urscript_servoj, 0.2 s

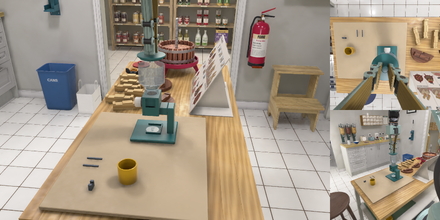R joints 31 39 95 1 47 -23, 721 -419 330, -1 2 -100, -15 -99 -2, 20. Torso joints 257. Camera 597 487 569, 8 -89 -45, -100 -9 1
servoj([0.5488, 0.6815, 1.6543, 0.0134, 0.8263, -0.4090])
rq_move(226)
set_torso([0.257])

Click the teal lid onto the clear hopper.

servoj([0.5516, 0.6916, 1.6574, -0.0003, 0.7971, -0.4028])
rq_move(233)
